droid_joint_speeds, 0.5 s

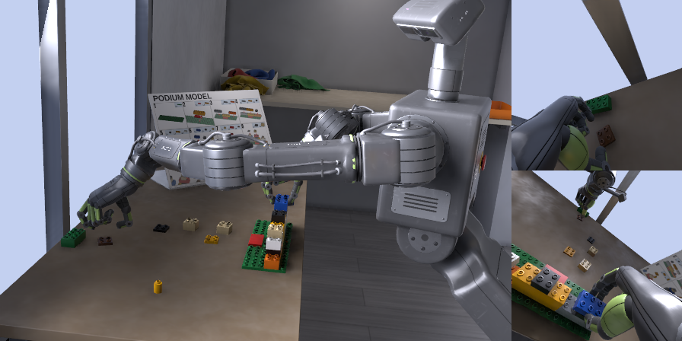R joints 72 38 -79 136 43 -90 77, 378 -56 828, 1 3 -100, 96 30 2, 26, tips 16 25 124, 24 66 126, 7 66 125, -10 43 56, -22 42 51. L joints 82 21 -91 53 49 -73 82, 687 236 770, 1 -1 -100, -75 -66 0, 28, tips 16 -17 107, 16 -77 107, 6 -44 74, -10 -40 66, -22 -39 60. Torso joints 294. Base. Camera -128 1256 1293, 39 -88 -27, -91 -42 6

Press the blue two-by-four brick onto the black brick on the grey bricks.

[-0.04, 0.00, -0.03, -0.01, -0.06, 0.01, 0.01, 0.89, 0.003, 0.010, -0.004, -0.003, -0.005, -0.003, -0.001, -0.002, -0.002, 0.000, 0.000, 0.000, 0.000, 0.000, 0.000, 0.00, 0.00, 0.00, -0.01, 0.00, 0.00, 0.00, 0.71, 0.000, 0.000, 0.000, 0.000, 0.000, 0.000, 0.000, 0.000, 0.000, 0.000, 0.000, 0.000, 0.000, 0.000, 0.000, 0.000, 0.000, 0.000, 0.000]
